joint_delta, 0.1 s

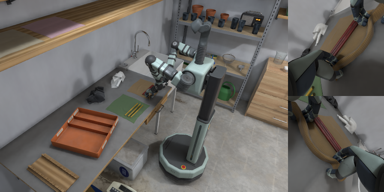R joints 101 13 44 123 49 51 6, 409 -76 862, 1 3 -100, 99 13 2, 34, tips 13 15 104, 17 61 105, 3 63 105, -11 61 102. L joints 110 0 29 125 34 47 12, 409 86 862, 1 -2 -100, -99 13 -1, 22, tips 14 -26 102, 17 -61 105, 3 -62 104, -11 -60 102. Torso joints 794. Base. Camera -305 1377 2039, 41 -67 -62, -84 -54 3

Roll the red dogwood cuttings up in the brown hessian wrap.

R496499498498499505500466t501517494i500493498m500495499r500500500 L498499500501501499501478t501494497i500508498m500504500r500500500 B500500500
